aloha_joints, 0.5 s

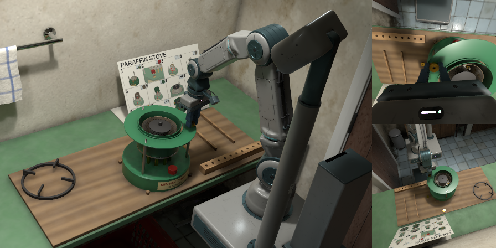R joints -27 14 -26 123 9 45 166, 452 30 243, 0 0 -100, -18 98 0, 23. Torso joints 575. Base. Camera -630 977 1253, 62 -53 -58, -58 -81 12
[-0.474, 0.237, -0.451, 2.142, 0.151, 0.789, 2.893, 0.21, 0.575, 0.000, 0.000, 0.000]

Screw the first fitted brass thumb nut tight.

[-0.488, 0.240, -0.463, 2.142, 0.150, 0.791, 2.967, 0.35, 0.575, 0.000, 0.000, 0.000]
